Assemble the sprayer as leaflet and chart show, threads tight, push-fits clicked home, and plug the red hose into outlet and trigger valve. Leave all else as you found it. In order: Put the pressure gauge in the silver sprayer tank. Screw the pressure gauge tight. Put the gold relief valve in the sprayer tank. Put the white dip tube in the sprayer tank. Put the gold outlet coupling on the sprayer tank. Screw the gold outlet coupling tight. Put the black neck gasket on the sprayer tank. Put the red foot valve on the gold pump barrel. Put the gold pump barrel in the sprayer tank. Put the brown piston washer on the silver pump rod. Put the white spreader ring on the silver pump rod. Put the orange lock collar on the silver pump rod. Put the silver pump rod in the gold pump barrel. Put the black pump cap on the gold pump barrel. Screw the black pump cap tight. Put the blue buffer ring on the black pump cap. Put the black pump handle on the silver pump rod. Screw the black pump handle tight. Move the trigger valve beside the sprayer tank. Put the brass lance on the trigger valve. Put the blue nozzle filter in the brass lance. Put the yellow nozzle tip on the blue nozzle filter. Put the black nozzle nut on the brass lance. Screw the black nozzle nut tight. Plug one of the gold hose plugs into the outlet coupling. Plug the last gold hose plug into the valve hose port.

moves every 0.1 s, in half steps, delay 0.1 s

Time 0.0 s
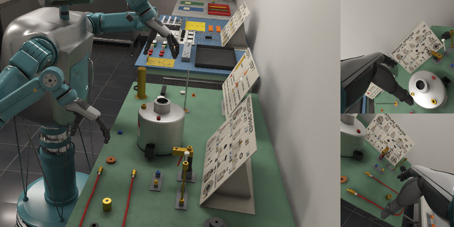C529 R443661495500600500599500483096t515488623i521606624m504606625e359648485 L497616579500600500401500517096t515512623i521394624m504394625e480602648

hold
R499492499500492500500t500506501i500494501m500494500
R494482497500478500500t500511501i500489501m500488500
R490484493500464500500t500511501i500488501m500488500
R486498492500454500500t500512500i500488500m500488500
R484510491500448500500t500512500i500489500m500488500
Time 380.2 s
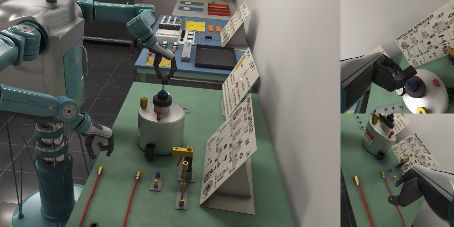C529 R453675490500600500591500541020t515522624i515572626m506543574e375595447 L502638579502600496402501480019t515472624i525438626m506437626e476596649

L501508499500588500500t504473490i496517493m499511495
L500510500500604500500t504470489i496518493m499513495e480506588
L500512500499606501500e477508580
L500514500499606501500m500512496e479510563
L499514501500604500500e486506539
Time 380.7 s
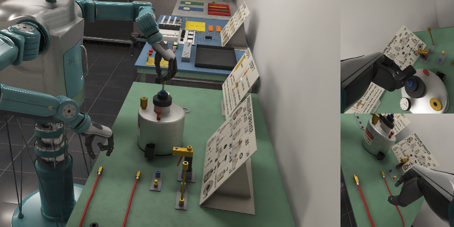C529 R453675490500600500591500541020t515522624i515572626m506543574e375595447 L502639578499600496417501556018t515471624i523439626m506438625e472596665

L499514501500598500500e493506516
L500514500500594503500
L501514501500594503500
L500514500501600501500
L499514501500604500500
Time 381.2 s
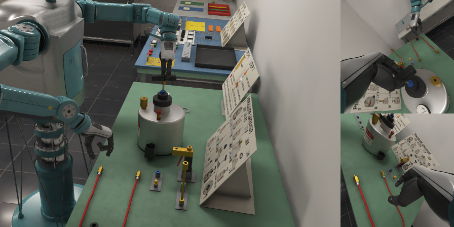C529 R453675490500600500591500541020t515522624i515572626m506543574e375595447 L502639578496600498492501600018t515471624i523439626m506438625e471599667

L499514501500606503500
L499514501501606501500e518496393
L499514501501608501500e512478379
L499514501503608500500e500474368
L499514501503608500500e486474358
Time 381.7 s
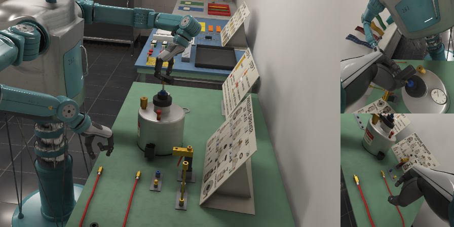C529 R453675490500600500591500541020t515522624i515572626m506543574e375595447 L502639579496600502578502563018t515471624i523439626m506438625e476599643

L499512501501584501500e479478385
L500512500501542501500e485490440
hold
hold
hold
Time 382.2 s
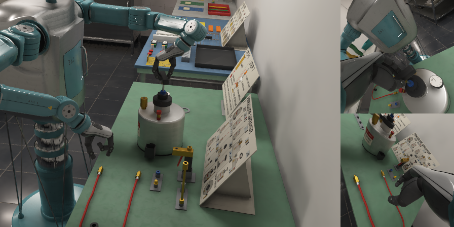C529 R453675490500600500591500541020t515522624i515572626m506543574e375595447 L501639579498600503598502520018t515471624i523439626m506438625e473593621

L501506501497500497500t501485496i499509497m500506498
L503498503493500496500t499500500i500501500m500501500
L503496503t500501500i500499500m500499500e505490518
L503492500t500502500i500499500m500499500e497486506
L501482499i499498499m500499499e496484499
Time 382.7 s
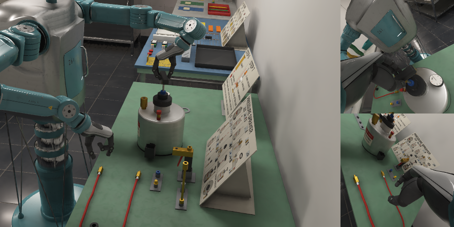C529 R453675490500600500591500541020t515522624i515572626m506543574e375595447 L502638579500600500598500520022t515473625i523436626m507436626e474593625

L500472500500496500500t500502499i499498499m500498499
L501476501500472500500t500507499i500490499m500491499
L500486500500442500500t500507500i501490500m500490500
L500496503500418500500
L500498503500404500500m500497500
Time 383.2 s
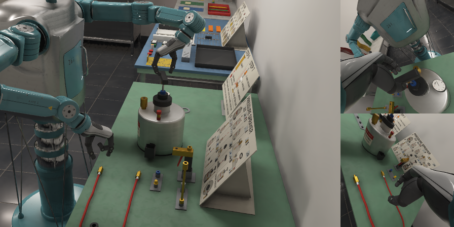C529 R453675490500600500591500541020t515522624i515572626m506543574e375595447 L502633579500600501588499547038t515479624i523427625m507427625e475590632

L499500501499398501500
L497500500497396500500e486494611
L499500499497396500500
L500500500497398500500
L500500500497404500500e478454556
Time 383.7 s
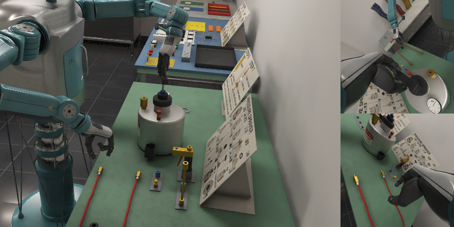C529 R453675490500600500591500541020t515522624i515572626m506543574e375595447 L502633579500600501515499599041t515481624i523425625m507425625e473589661

L499500499497410500500
L497500500499414501500
L497500500499416501500e491466497
L499500499500416500500e502490486
L501500499500408500500
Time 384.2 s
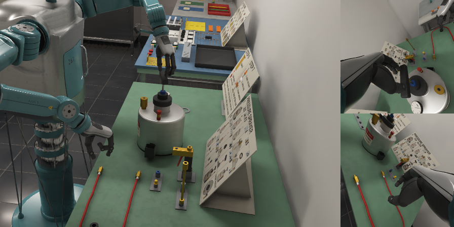C529 R453675490500600500591500541020t515522624i515572626m506543574e375595447 L502633579500600501438499579041t515481624i523425625m507425625e469577669

L501500499500400500500
L501498499499396499500
L501502499501400499500
L500510500501416499500
L500518500501438499500
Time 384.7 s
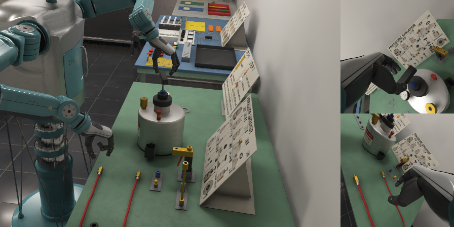C529 R453675490500600500591500541020t515522624i515572626m506543574e375595447 L502633579500600500400500502041t515481624i523425625m507425625e472574654

L500526500501466501500
L500526500
L499518501
Le499494499
L500500500
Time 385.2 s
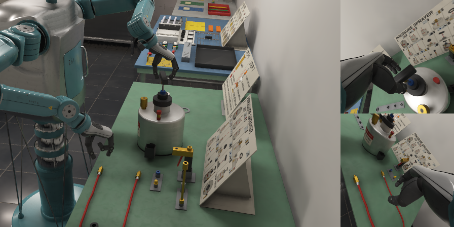C529 R453675490500600500591500541020t515522624i515572626m506543574e375595447 L502639579500600500402500480041t515481624i523425625m507425625e474577646

hold
L500500500500502500500t500496500i500503500m500503500
L500500500500504500500t500494500i500505500m500505500
L500500500500506500500
L500500500500506500500t500495500i500505500m500505500
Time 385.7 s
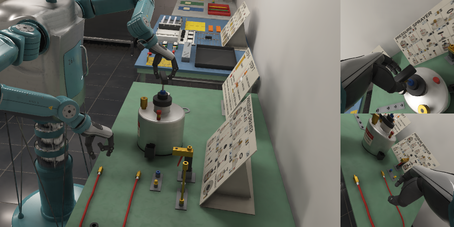C529 R453675490500600500591500541020t515522624i515572626m506543574e375595447 L502638579500600500402500482033t515477624i523429625m507429625e474576646

L500500500500504500500t500496500i500505500m500505500
L500500500500504500500t500496500i500505500m500505500
Lt500496500i500505500m500505500
Lt500496500i500505500m500505500
L500502500500510500500t500501500i501500500m500502500
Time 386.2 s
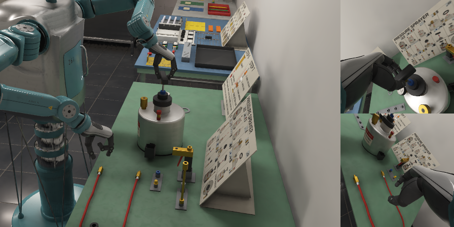C529 R453675490500600500591500541020t515522624i515572626m506543574e375595447 L502638579500600500401500486022t515472625i524435626m507435625e474576647

L500504500500542500500t501489497i499505498m499504498
L500508500500574500500t502478493i499510497m499509496
L500510503500594500500t503471489i498514496m499512495e488516580
L499512501499602501500i498513496e484516578
L499512501499596501500i498514495m499512495e485512560
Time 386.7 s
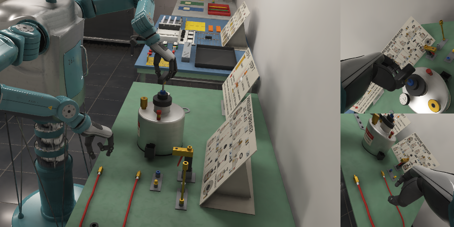C529 R453675490500600500591500541020t515522624i515572626m506543574e375595447 L502639579500600501409500541018t516470624i524436625m506437625e472578659

L500512503500590500500e488508539
L501512501501584501500
L501512501500580503500
L501512501500580503500e508540497
L501512501501582501500e512544484
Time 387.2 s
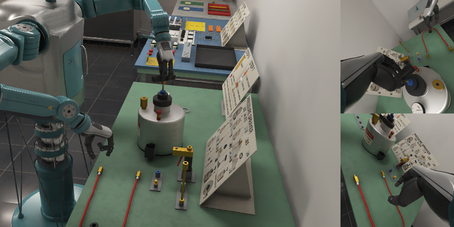C529 R453675490500600500591500541020t515522624i515572626m506543574e375595447 L502639579501600500466500594018t515470624i524437625m505437625e470581669

L501512501501586501500e516548468
L501512501501592501500e520548447
L500512500501600501500e523540420
L500512500501606501500e521526399
L500512500501608501500e513514386
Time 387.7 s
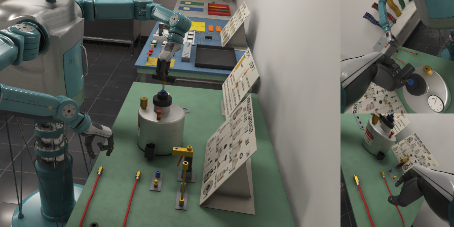C529 R453675490500600500591500541020t515522624i515572626m506543574e375595447 L502639579501600500548500588018t516470624i524436625m505437625e474592658

L500512500501608501500e506506371
L500512500503608500500e493500362
L500510500503584500500
L500510500504542501500
hold
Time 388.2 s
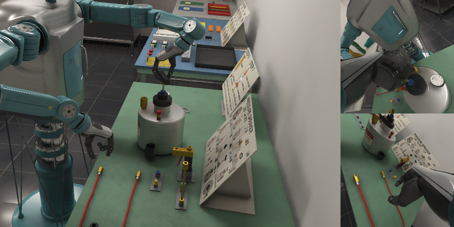C529 R453675490500600500591500541020t515522624i515572626m506543574e375595447 L502639579500600499598500521018t516470624i524436625m505437625e475592627

hold
L500510500
L500506500t500486496i499508498m500506498
L501500501t499500500i500501500m500501500
L501494501t500501500i500499500m500499500
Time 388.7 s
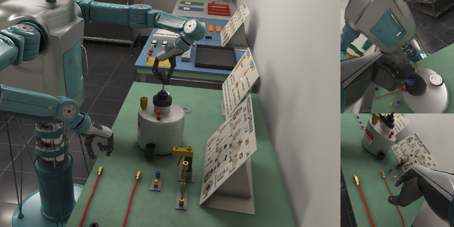C529 R453675490500600500591500541020t515522624i515572626m506543574e375595447 L502639579500600500598500519019t515470624i524436625m506437625e474592625

L500492500t501501500i500498500m500499500
L500486500t501501500i500498500m500498500
L499474499t500502500i500498500m500498500
L499472499500484500500t500509500i500492500m500491500
L500480500500456500500
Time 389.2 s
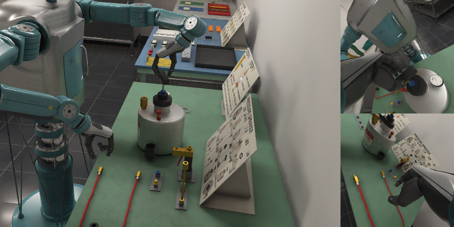C529 R453675490500600500591500541020t515522624i515572626m506543574e375595447 L502635579500600500598500521025t516473624i524433625m506433625e474591624

L500492503500430500500t500506500e513498594
L500498503500410500500m501498500e508498617
L499500501499400501500
L499500499497396500500
L499500499497396500500e479480607
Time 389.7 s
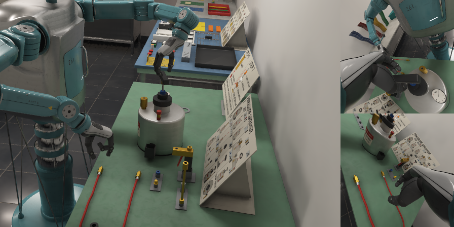C529 R453675490500600500591500541020t515522624i515572626m506543574e375595447 L502633579501600501559499581040t515481624i524426625m506426625e476590648

L499500501499396501500
L499498501499400501500
L499500499497410500500e476436540
L499500499497416500500
L499500499497420500500
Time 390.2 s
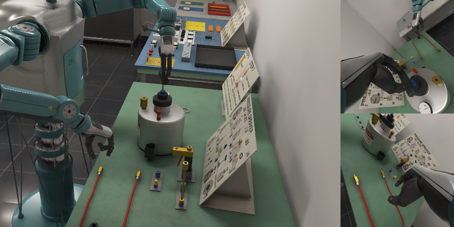C529 R453675490500600500591500541020t515522624i515572626m506543574e375595447 L502633579500600501473499596040t515481624i524426625m507426625e470579668

L499500499500422500500
L500500500500420500500e499476477
L501500499500408500500
L501500499500400500500
L501498499499396499500
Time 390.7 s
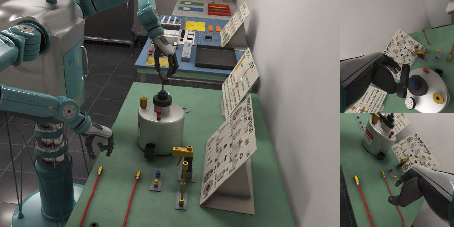C529 R453675490500600500591500541020t515522624i515572626m506543574e375595447 L502633579499600501413499550040t515481624i524426625m507426625e468568663

L501502499499402499500
L501510499500420500500
L500520500501444501500
L499528501503472500500
L499526501e502504483
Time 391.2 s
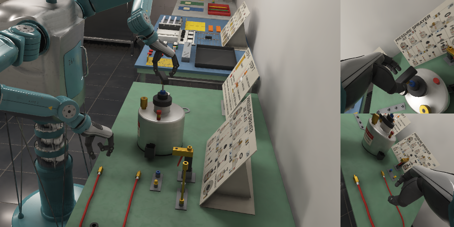C529 R453675490500600500591500541020t515522624i515572626m506543574e375595447 L502636579500600500402500482040t515481624i524426625m507426625e471566645

L500514500500500500500e500498494
hold
hold
hold
L500500500500504500500t500495500i500505500m500505500
L500500500500508500500
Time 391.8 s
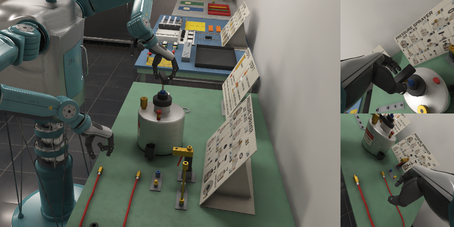C529 R453675490500600500591500541020t515522624i515572626m506543574e375595447 L502639579500600500402500481040t515481624i524426625m507426625e471567643

Lt500495500i500506500m500505500
L500500500500504500500t500496500i500506500m500505500
Lt499496500i500506500m500505500
L500500500500502500500t499496500i500506500m500505500
L500500500500502500500t500496500i500506500m500505500
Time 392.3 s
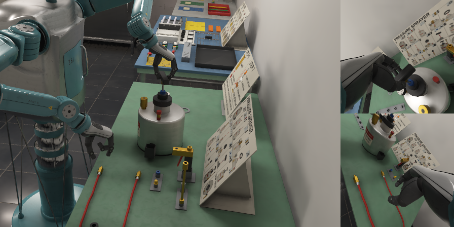C529 R453675490500600500591500541020t515522624i515572626m506543574e375595447 L502639579500600500401500485025t515474624i524435626m507434625e471567644

L500500500500508500500t500501500i499501500m500505500
L500504500500538500500m500503500
L500508500500572500500t501488497i499507498m499504498
L499510501500594500500t502476493i498513496m499508496e493514581
L496510502499600501500t503469489i498517494m499511494e490518578
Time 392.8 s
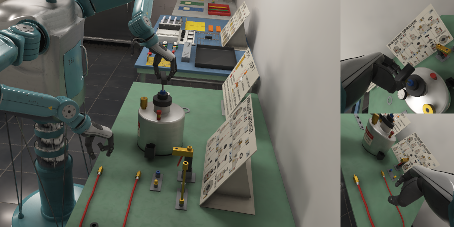C529 R453675490500600500591500541020t515522624i515572626m506543574e375595447 L502639579500600500401500513021t515474624i524437626m506439625e471568652

L499510501499594501500e489514561
L500510503501584501500m500512494e491508538
L500510503500576500500e497514524
L501510501499572501500m499512495e503534520
L500510503500570503500e510548515
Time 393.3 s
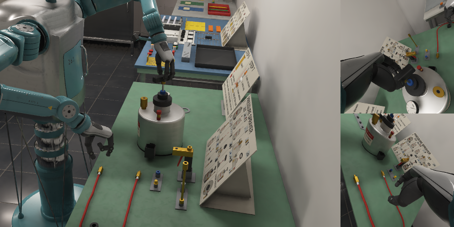C529 R453675490500600500591500541020t515522624i515572626m506543574e375595447 L502640579501600500442500581018t514471624i525438625m507438625e468570665

L500510503501574501500e516562501
L501510501501580501500e518564487
L501510501501586501500
L500510503501594501500
L500510503501602501500
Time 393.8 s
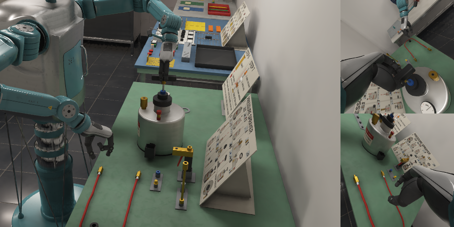C529 R453675490500600500591500541020t515522624i515572626m506543574e375595447 L502640579501600500509500600018t514471624i525438625m506438625e472585664

L501510501501606501500e519528398
L501510501501608501500e513514378
L503510500501608501500e500508368
L503510500501604501500e489504363
L503508500503572500500
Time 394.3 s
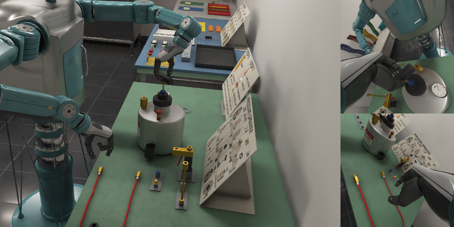C529 R453675490500600500591500541020t515522624i515572626m506543574e375595447 L502640579500600499587500549018t514471624i525438626m506438625e476591637

L501508501503530500500
L501508501
hold
Lt505476492i497514496m500511496
L503502500t502490497i499506498m500505498
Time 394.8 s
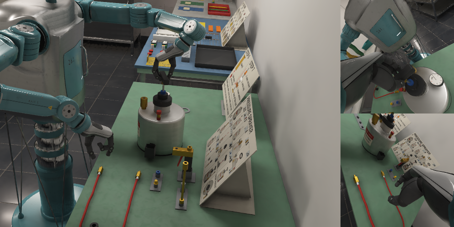C529 R453675490500600500591500541020t515522624i515572626m506543574e375595447 L502640579500600499598500519018t514471624i525438626m506438625e474591625

L501496501t500501500i500499500m499500500
L501492501m499499500
L501490501t500502500i500499500m500499500
L500480500t500502500i500499500m500499500
L500472500500498500500t500504500i500496499m500496499
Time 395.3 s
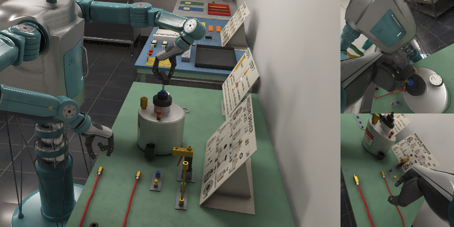C529 R453675490500600500591500541020t515522624i515572626m506543574e375595447 L502638579500600500598500520022t514473624i525435626m506435626e474591625

L500474500500476500500t501508500i500489499m500490499
L500484500500448500500i499491499
L499492501500424500500t501504500m500494500e510494600
L499498501500406500500i499499500e504492619
L497500500499398501500
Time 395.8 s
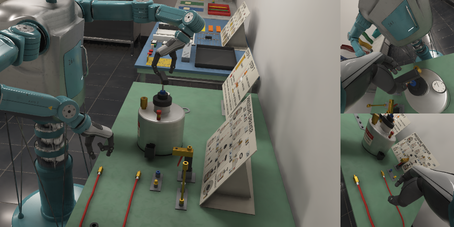C529 R453675490500600500591500541020t515522624i515572626m506543574e375595447 L502633579501600501586499551040t514481624i524426625m506426625e476588637

L499500499497396500500e485484612
L500500500497396500500
L500500500497396500500e473454579
L499500499497404500500
L499498499497414500500e471420525
